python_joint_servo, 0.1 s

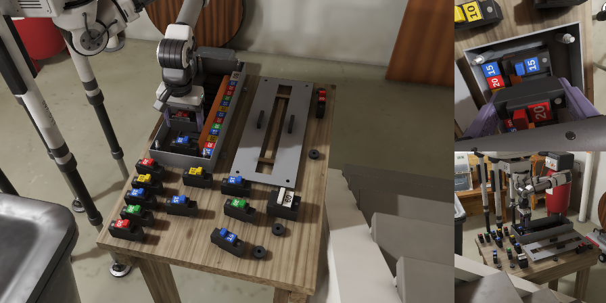R joints -38 105 87 137 77 81 2, 519 -170 107, 0 1 -100, -98 17 0, 75. Torso joints 603. Base. Camera 711 -937 856, -7 67 -74, 100 7 -4
arm.servo_j([-0.667, 1.832, 1.518, 2.387, 1.350, 1.422, 0.036])
arm.gripper.move(0.075)
torso.move(0.603)
base.move(0.000, 0.000, 0.000)

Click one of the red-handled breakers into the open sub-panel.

arm.servo_j([-0.663, 1.823, 1.545, 2.391, 1.377, 1.409, 0.031])
arm.gripper.move(0.065)
